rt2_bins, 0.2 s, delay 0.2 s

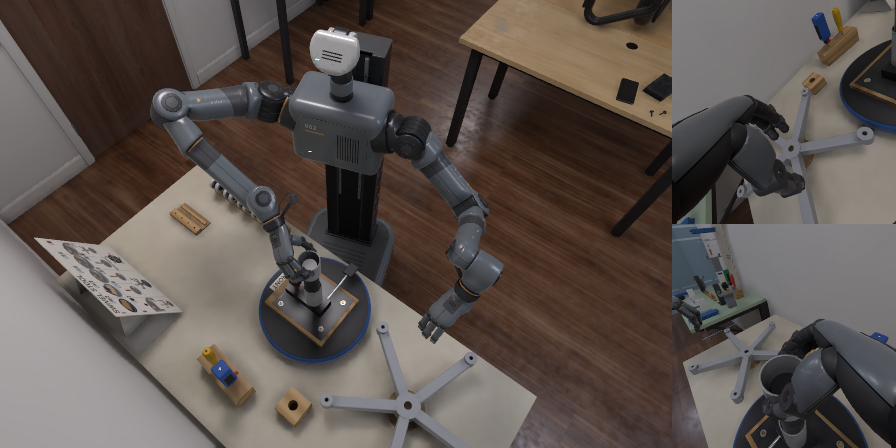R 477 52 362, -12 67 -73, 98 19 2, 57, tips 17 8 124, 27 79 125, 6 82 124, -15 77 121. L 511 426 321, 0 0 -100, -86 50 1, 62, tips 17 -8 123, 27 -86 124, 6 -86 125, -16 -86 121. Base. Camera 1021 329 1516, -50 -18 -84, -33 94 -1

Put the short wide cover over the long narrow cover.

0 128 128 107 128 128 128 144 128 128 128 128 128 128 128 128 128 128 128 128 128 128 128 128 128 128 90 128 128 128 128 128 128 128 128 128 128 128 128 128 128 128
